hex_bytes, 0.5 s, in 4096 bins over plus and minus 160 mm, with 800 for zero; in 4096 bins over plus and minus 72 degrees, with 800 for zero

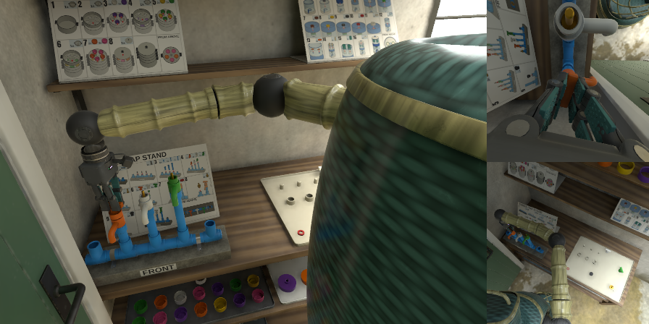R -396 466 625, 0 100 0, -4 0 -100, 14. Base. Camera 722, -2 48 88, 100 4 0

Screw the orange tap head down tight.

7FE7FB7F77FF802DCBFF8800800800
